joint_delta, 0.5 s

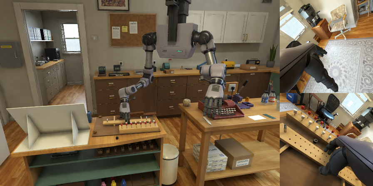R joints -10 4 98 28 -59 -43, 393 -231 884, 0 0 -100, 81 59 0, 52, tips 15 13 124, 24 80 125, 5 80 125, -11 40 66, -27 38 60. L joints 6 21 119 18 -86 10, 488 350 1126, 0 0 -100, -100 0 0, 96, tips 15 12 123, 26 -105 124, 5 -106 125, -16 -106 122, -40 -102 103. Torso joints 666. Base. Camera 1371 437 1478, -83 -47 -30, -49 87 -1

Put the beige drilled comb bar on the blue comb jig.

R502499488501509494489t500508500i499493500m500493500r500500499l500500500 B500500500
